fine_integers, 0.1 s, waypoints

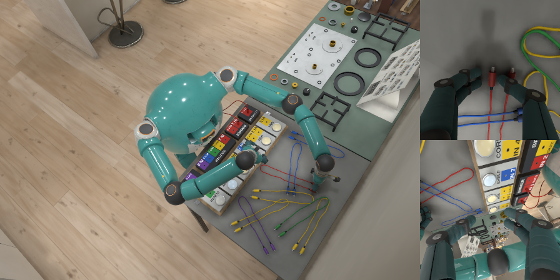R 407 112 198, -30 52 -80, -95 -17 24, 50, tips 0 -34 145, 12 33 147, -12 32 147. L 644 269 5, 0 0 -100, 43 -90 -1, 28, tips 0 22 145, 12 -23 147, -12 -22 147. Base. Camera 882 -300 1475, -45 20 -87, 60 79 -13
40693,11191,19764,-20861,18796,8901,4957,0,-3399,14530,1151,3292,14669,-1152,3243,14692,64407,26915,456,-30600,-6905,56,2784,0,2240,14520,1152,-2285,14657,-1151,-2222,14653,0,0,0

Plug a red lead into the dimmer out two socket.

40787,11246,19882,-20729,18724,8985,4960,0,-3411,14526,1152,3304,14662,-1152,3255,14685,64438,26638,57,-30622,-6971,74,1898,0,1899,14520,1152,-1834,14659,-1152,-1778,14653,-61,-12,3
